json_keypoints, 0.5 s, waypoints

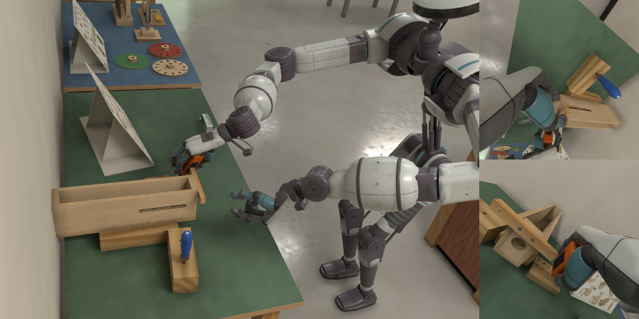R 937 72 953, 30 -19 -94, 95 11 28, 36, tips 14 30 152, 29 84 154, 6 89 154. L 836 319 1005, 88 -48 -9, 11 3 99, 23, tips 21 -28 153, 22 -88 155, 9 -54 93. Base. Camera 1193 1219 1888, -29 -75 -60, -96 26 13
{"right": {"points": [901.5, 94.3, 1065.8, 910.5, 69.0, 945.5, 963.6, 75.0, 961.1], "thumb": [13.7, 30.0, 151.8], "index": [29.2, 83.8, 154.5], "middle": [6.5, 88.5, 154.4]}, "left": {"points": [731.1, 375.8, 1015.6, 838.6, 319.3, 1026.8, 833.8, 318.2, 984.1], "thumb": [21.5, -28.0, 152.9], "index": [22.1, -88.4, 154.9], "middle": [8.8, -54.4, 92.5]}, "base": [0.0, 0.0, 0.000]}

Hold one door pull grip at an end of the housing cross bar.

{"right": {"points": [893.0, 102.0, 1093.0, 908.9, 77.6, 974.9, 947.6, 81.9, 986.1], "thumb": [18.2, 66.6, 140.2], "index": [28.9, 58.6, 145.6], "middle": [6.3, 74.8, 150.2]}, "left": {"points": [730.9, 375.6, 1016.4, 838.4, 319.2, 1027.6, 833.6, 318.1, 984.8], "thumb": [21.6, -28.0, 152.9], "index": [22.5, -88.3, 154.1], "middle": [8.8, -54.5, 92.7]}}
